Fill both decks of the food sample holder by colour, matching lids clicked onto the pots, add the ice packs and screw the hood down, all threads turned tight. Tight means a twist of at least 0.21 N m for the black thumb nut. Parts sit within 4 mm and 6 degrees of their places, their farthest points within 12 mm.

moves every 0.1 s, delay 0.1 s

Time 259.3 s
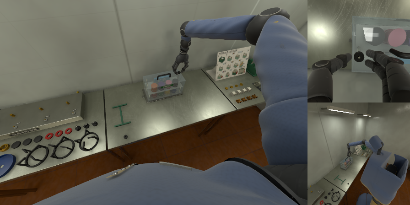C555 R557671455500600500407500462036t500470677i515528678m485529678e605548363 E498554

R498498500500449500500
R498498499500449500500e485486504
R498498499500447501500
R498498499500447500500
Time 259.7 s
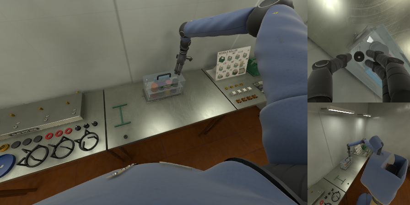C555 R557670455500600500461500408036t500470677i515528678m485529678e602540364 E498554

R498498499501446500500
R497498499501447500500e484485503
R498498497500446500500
R498497498500445500500
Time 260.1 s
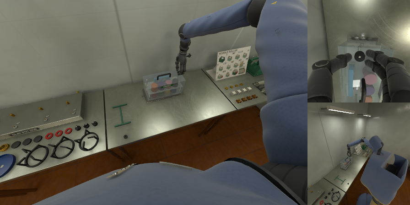C555 R556671455500600500530500405036t500470677i515528678m485529678e597533364 E498554

R498499498500448500500
R499498498500451500500
R499498498500453500500t500503499i500498499m500499500e487495502
R499497498500453500500t500507498i500495499m500496499e493502502
